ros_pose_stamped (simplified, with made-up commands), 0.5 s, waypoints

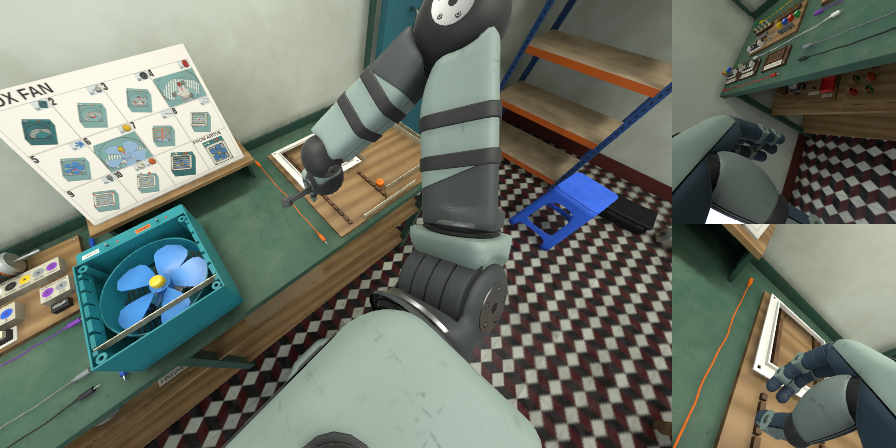R 453 -278 147, 6 -3 -100, 91 -42 6, 16, tips 12 25 105, 20 54 106, 5 54 105, -8 34 55. L 141 589 169, 0 0 -100, -63 -78 0, 81, tips 13 10 103, 18 -89 104, 3 -89 105, -11 -90 102. Base. Head -43 57. Camera 105 -46 638, 40 -37 -84, -68 -74 0
right_pose: {position: {x: 0.4531, y: -0.2777, z: 0.1466}, orientation: {x: 0.842, y: 0.538, z: 0.018, w: 0.027}}
right_gripper: {position: 0.0160}
right_thumb: {thumb_x: 0.0123, thumb_y: 0.0252, thumb_z: 0.1045}
right_index: {index_x: 0.0200, index_y: 0.0539, index_z: 0.1056}
right_middle: {middle_x: 0.0054, middle_y: 0.0538, middle_z: 0.1053}
right_ring: {ring_x: -0.0083, ring_y: 0.0339, ring_z: 0.0554}
left_pose: {position: {x: 0.1410, y: 0.5894, z: 0.1687}, orientation: {x: 0.943, y: -0.333, z: 0.001, w: 0.001}}
left_gripper: {position: 0.0806}
left_thumb: {thumb_x: 0.0126, thumb_y: 0.0103, thumb_z: 0.1033}
left_index: {index_x: 0.0177, index_y: -0.0890, index_z: 0.1043}
left_middle: {middle_x: 0.0034, middle_y: -0.0895, middle_z: 0.1053}
left_ring: {ring_x: -0.0106, ring_y: -0.0901, ring_z: 0.1021}
base: {forward: 0.0000, left: 0.0000, turn_left: 0.000}
head: {pan: -0.743, tilt: 0.999}

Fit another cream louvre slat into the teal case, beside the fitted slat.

right_pose: {position: {x: 0.4311, y: -0.3966, z: 0.1273}, orientation: {x: 0.814, y: 0.581, z: 0.015, w: 0.020}}
right_gripper: {position: 0.0159}
right_thumb: {thumb_x: 0.0122, thumb_y: 0.0254, thumb_z: 0.1045}
right_index: {index_x: 0.0200, index_y: 0.0538, index_z: 0.1056}
right_middle: {middle_x: 0.0054, middle_y: 0.0537, middle_z: 0.1053}
right_ring: {ring_x: -0.0083, ring_y: 0.0339, ring_z: 0.0548}
left_pose: {position: {x: 0.1404, y: 0.5881, z: 0.1695}, orientation: {x: 0.943, y: -0.333, z: 0.001, w: 0.000}}
base: {forward: 0.0001, left: 0.0001, turn_left: 0.000}
